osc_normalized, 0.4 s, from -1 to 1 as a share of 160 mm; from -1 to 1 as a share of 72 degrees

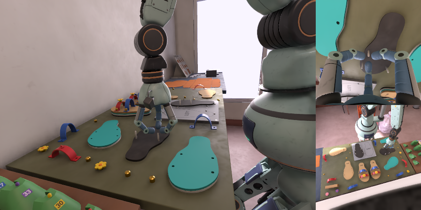R 319 167 40, 0 0 -100, 95 -31 0, 18, tips 0 -17 133, 15 8 133, -15 9 132. Base. Camera 161 571 254, 33 -90 -29, -94 -32 -8

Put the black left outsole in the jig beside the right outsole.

[0.004, -0.016, -0.085, 0.000, 0.000, 0.007, 0.75, 0.000, 0.000, 0.000, 0.000, 0.000, 0.000, 0.000, 0.000, 0.000, 0.000, 0.000, 0.000]
